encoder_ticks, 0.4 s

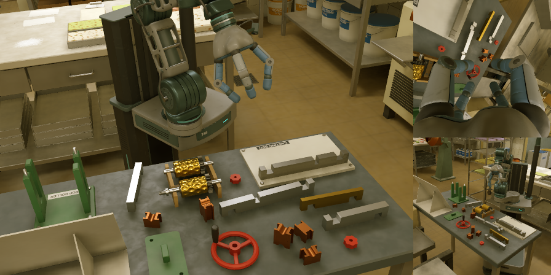R joints 41 -33 -35 112 -4 72 42, 469 -141 323, 52 -6 -85, 58 -71 40, 56, tips 0 -36 158, 39 0 158, 0 39 158, -39 0 158. Torso joints 578. Base. Camera 1043 -877 817, -58 59 -56, 73 68 -5
2518,1675,1651,3318,2003,2864,2525,56,0,-36,158,39,0,158,0,39,158,-39,0,158,578,0,0,2048

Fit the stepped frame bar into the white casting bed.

2399,1809,1692,3333,2017,2800,2274,37,0,-30,156,30,0,155,0,30,155,-30,0,155,578,0,0,2048
